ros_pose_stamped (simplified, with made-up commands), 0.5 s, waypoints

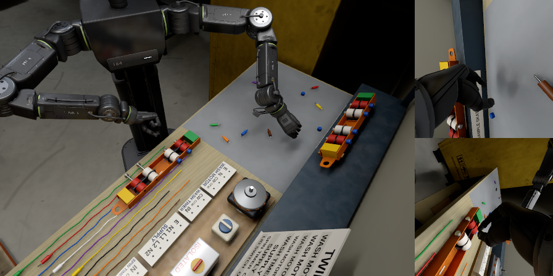R 401 6 971, 50 29 -82, -50 87 0, 0, tips 11 31 102, 16 42 105, 5 37 54, -8 35 48, -18 35 44. L 539 519 924, -8 63 -77, -99 0 11, 18, tips 13 -18 104, 13 -61 105, 5 -36 62, -8 -34 55, -18 -32 50. Base. Camera 1046 -38 1748, -57 22 -79, 35 94 1
right_pose: {position: {x: 0.4010, y: 0.0058, z: 0.9710}, orientation: {x: -0.247, y: 0.921, z: 0.079, w: 0.291}}
right_gripper: {position: 0.0000}
right_thumb: {thumb_x: 0.0110, thumb_y: 0.0312, thumb_z: 0.1018}
right_index: {index_x: 0.0156, index_y: 0.0421, index_z: 0.1047}
right_middle: {middle_x: 0.0054, middle_y: 0.0372, middle_z: 0.0544}
right_ring: {ring_x: -0.0083, ring_y: 0.0353, ring_z: 0.0484}
right_little: {little_x: -0.0184, little_y: 0.0346, little_z: 0.0440}
left_pose: {position: {x: 0.5386, y: 0.5193, z: 0.9244}, orientation: {x: -0.653, y: 0.677, z: 0.273, w: 0.201}}
left_gripper: {position: 0.0177}
left_thumb: {thumb_x: 0.0128, thumb_y: -0.0183, thumb_z: 0.1042}
left_index: {index_x: 0.0129, index_y: -0.0607, index_z: 0.1055}
left_middle: {middle_x: 0.0051, middle_y: -0.0364, middle_z: 0.0621}
left_ring: {ring_x: -0.0082, ring_y: -0.0342, ring_z: 0.0549}
left_little: {little_x: -0.0183, little_y: -0.0324, little_z: 0.0500}
base: {forward: 0.0000, left: 0.0000, turn_left: 0.000}

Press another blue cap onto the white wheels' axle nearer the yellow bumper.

right_pose: {position: {x: 0.4011, y: 0.0052, z: 0.9709}, orientation: {x: -0.251, y: 0.920, z: 0.079, w: 0.289}}
right_gripper: {position: 0.0004}
right_thumb: {thumb_x: 0.0127, thumb_y: 0.0386, thumb_z: 0.0999}
right_index: {index_x: 0.0159, index_y: 0.0349, index_z: 0.1015}
right_middle: {middle_x: 0.0054, middle_y: 0.0371, middle_z: 0.0545}
right_ring: {ring_x: -0.0082, ring_y: 0.0354, ring_z: 0.0482}
right_little: {little_x: -0.0178, little_y: 0.0339, little_z: 0.0436}
left_pose: {position: {x: 0.5420, y: 0.6405, z: 0.8977}, orientation: {x: -0.717, y: 0.556, z: 0.336, w: 0.252}}
left_thumb: {thumb_x: 0.0128, thumb_y: -0.0192, thumb_z: 0.1042}
left_index: {index_x: 0.0128, index_y: -0.0610, index_z: 0.1054}
left_middle: {middle_x: 0.0050, middle_y: -0.0364, middle_z: 0.0623}
left_ring: {ring_x: -0.0082, ring_y: -0.0342, ring_z: 0.0550}
left_little: {little_x: -0.0181, little_y: -0.0324, little_z: 0.0500}
base: {forward: -0.0002, left: 0.0001, turn_left: -0.001}
